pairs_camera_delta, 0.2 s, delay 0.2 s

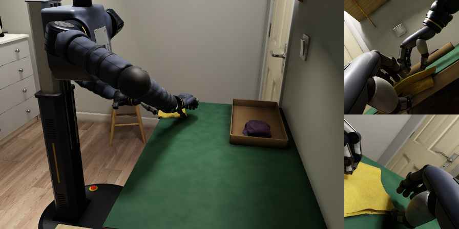R 61 -16 1406, 26 57 78, 39 -80 46, 30, tips 15 24 125, 21 69 125, 4 69 125, -13 70 121, -27 72 109. L -51 -25 1456, 78 62 -9, -49 70 52, 34, tips 15 -22 124, 21 -71 125, 4 -72 125, -13 -69 122, -28 -72 109. Base. Camera 1360, 1 -92 -39

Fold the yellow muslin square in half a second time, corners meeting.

R: position x=+0 y=+2 z=+1 rotation rx=+0.0 ry=-0.1 rz=+0.0 grip=+5 thumb thumb_x=-1 thumb_y=-5 thumb_z=+0 little little_x=+0 little_y=+0 little_z=+0 | L: position x=-2 y=+1 z=+2 rotation rx=+0.8 ry=-0.5 rz=+1.1 grip=-13 thumb thumb_x=+0 thumb_y=-6 thumb_z=+0 index index_x=+0 index_y=+8 index_z=+0 middle middle_x=+0 middle_y=+7 middle_z=+0 ring ring_x=+0 ring_y=+7 ring_z=+0 little little_x=+0 little_y=+8 little_z=+0 | base forward=+0 left=+0 turn_left=+0.0
